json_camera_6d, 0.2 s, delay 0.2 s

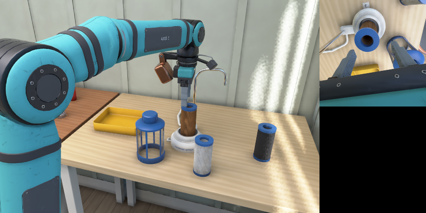R 92 -30 917, 0 91 42, -22 41 -88, 76. Camera 562, -1 -90 -43
{"arm": {"position": [0.092, -0.030, 0.917], "rotation": [0.975, 0.094, -0.201, -0.222, 0.414, -0.883], "gripper": 0.076}}

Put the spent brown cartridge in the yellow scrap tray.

{"arm": {"position": [0.106, 0.015, 0.946], "rotation": [0.970, 0.102, -0.222, -0.245, 0.418, -0.875], "gripper": 0.076}}
